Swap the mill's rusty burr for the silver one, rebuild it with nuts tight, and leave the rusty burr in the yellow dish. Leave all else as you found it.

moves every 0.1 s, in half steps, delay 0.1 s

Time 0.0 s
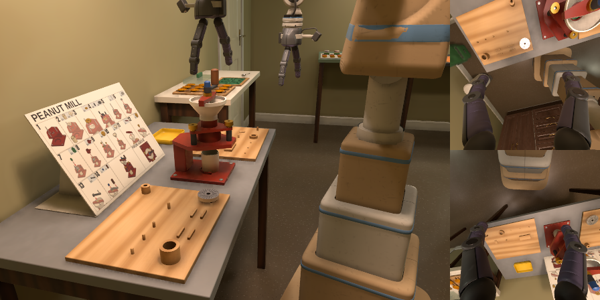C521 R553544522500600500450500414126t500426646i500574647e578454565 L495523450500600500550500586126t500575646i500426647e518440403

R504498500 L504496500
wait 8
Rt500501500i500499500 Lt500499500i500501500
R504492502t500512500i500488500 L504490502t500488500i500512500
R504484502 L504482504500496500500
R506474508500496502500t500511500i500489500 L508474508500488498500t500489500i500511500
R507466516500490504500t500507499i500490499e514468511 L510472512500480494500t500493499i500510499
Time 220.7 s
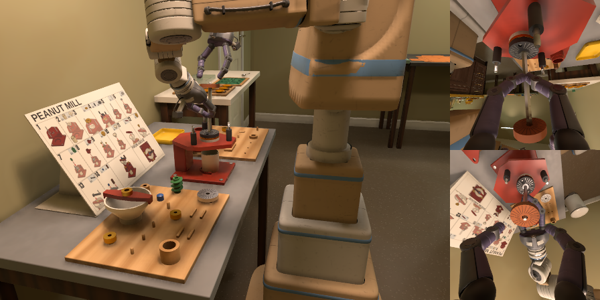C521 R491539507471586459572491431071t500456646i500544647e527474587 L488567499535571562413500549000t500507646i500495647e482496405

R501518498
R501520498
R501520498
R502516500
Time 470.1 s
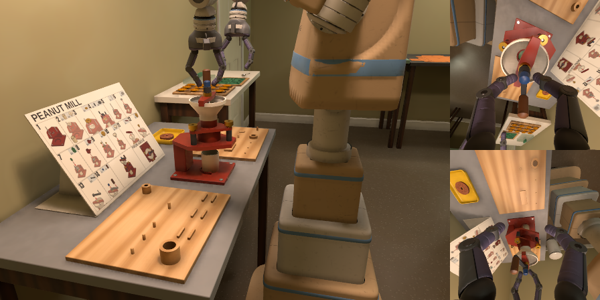C521 R511538556493598483591500459070t500457645i500543645e554458606 L489542500499599515401501486026t500522646i500479646e493460436

L501466498
L501468496
L501478496
L501486498
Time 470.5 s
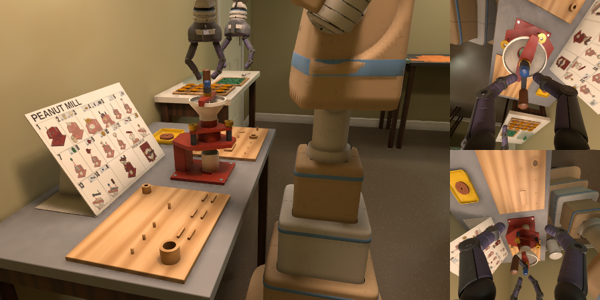C521 R511538556493598483591500459070t500457645i500543645e554458606 L489536499498599515401501486026t500522646i500479646e494457435

hold
hold
hold
L503498497498500500500t500496500i500504500
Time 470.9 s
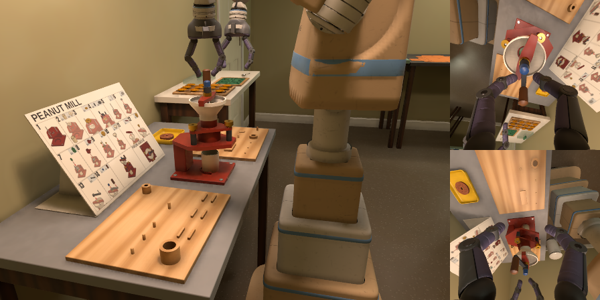C521 R511538556493598483591500459070t500457645i500543645e554458606 L489535500499599515401501486026t500522646i500479646e494457435

L504500499
Lt500496500
Lt500496500i500504500
Lt500496500i500504500
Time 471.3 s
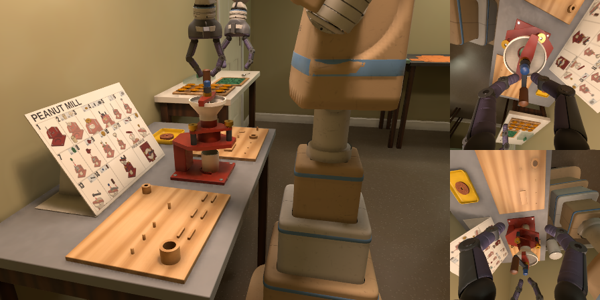C521 R511538556493598483591500459070t500457645i500543645e554458606 L489536500498599514401500486018t500517646i500483646e495457436

Lt500496500i500504500
Lt500496500i500504500
Lt500496500i500504500
L501502498t500496500i500504500
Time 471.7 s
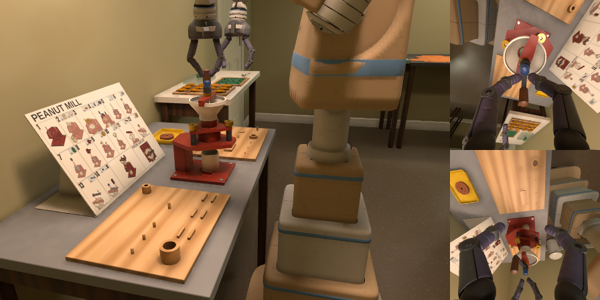C521 R511538556493598483591500459070t500457645i500543645e554458605 L489536500498599514401500486008t500512646i500487646e495457436

L501508498t500496500i500504500
L503514497t500496500i500504500
L503516497t500496500i500504500
L503516495t500496500i500504500
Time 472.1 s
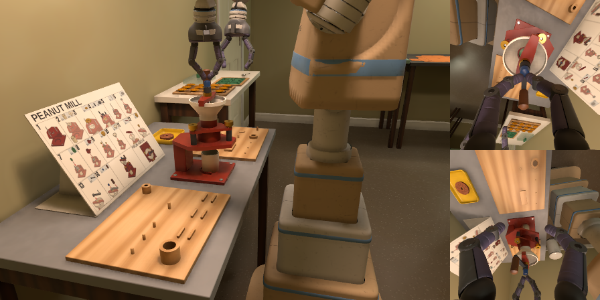C521 R511538556493598483591500459070t500457645i500543645e554458605 L489538500498599514401501486000t500508646i500491646e494458437

L503516495t500495498i500508497
L503522495
L501524494498500500500
L501524494
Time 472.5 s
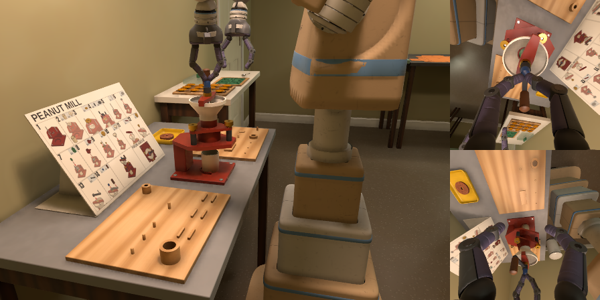C521 R511538556493598483591500459070t500457645i500543645e554458605 L489539500497599515401500486000t500508645i500491646e493459436

hold
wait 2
L502512493
L502502493
L501500496
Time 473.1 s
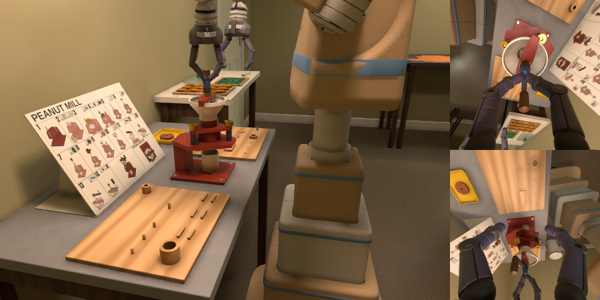C521 R511538556493598483591500459070t500457645i500543645e554458605 L489539500498599514401500486000t500508646i500491646e494459437

hold
hold
hold
hold
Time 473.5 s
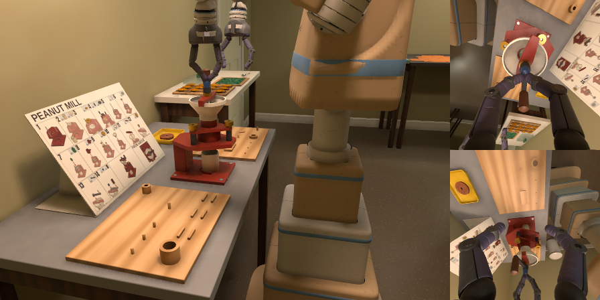C521 R511538556493598483591500459070t500457645i500543645e554458605 L489539500498599514401500486000t500507646i500492646e494459437

L503496497i500507497
L503488495t500499499i500504498
L501474498t500505500i500496500
L501466498t500509501i500492501
L503470497t500508501i500492501
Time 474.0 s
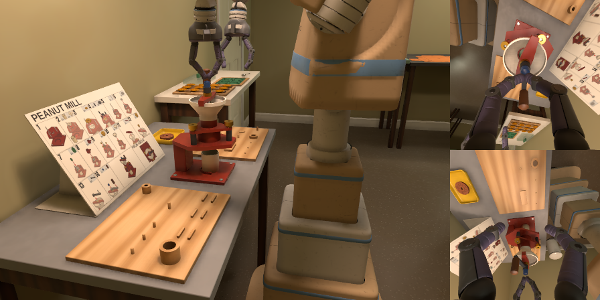C521 R511538556493598483591500459070t500457645i500543645e554458606 L489535500498599514401500486000t500509645i500492645e495456436

L503480495i500494501
L501490498
L501496498t500501500
hold
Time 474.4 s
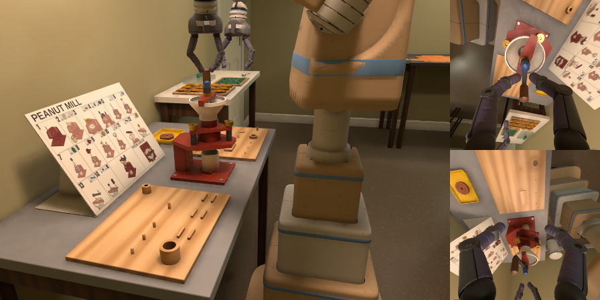C521 R511538556493598483591500459070t500457645i500543645e554458605 L489532500498599514401500486014t500516646i500485647e496455436

hold
L503488495t500511500i500488500e508488500
L502478491t500523500i500477500e513478495
L498476474500502500500t500526500i500474500e511474477
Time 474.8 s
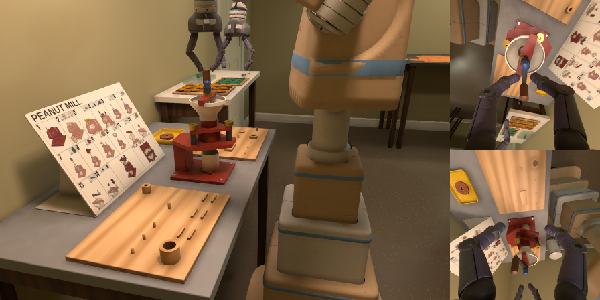C521 R511538556493598483591500459070t500457645i500543645e554458605 L489530499498599514401500486032t500525647i500476647e497452435

L495480454502504500500
L493490432502508500500
L491498414502510500500
L489504406500510500500i500498500
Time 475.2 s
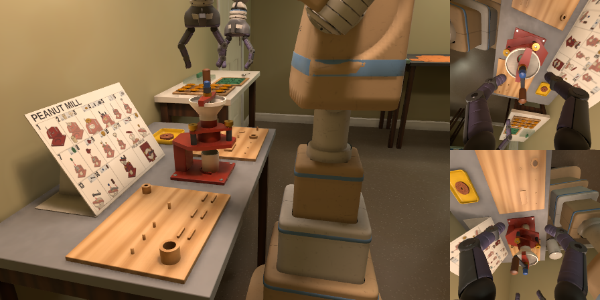C521 R511538556493598483591500459070t500457645i500543645e554458605 L487528486499599515400500491068t500543646i500458647e495450421

L491504405500510500500
L492504407500510500500e501506413
L489504404500510500500e509506411
L489504404500508500500
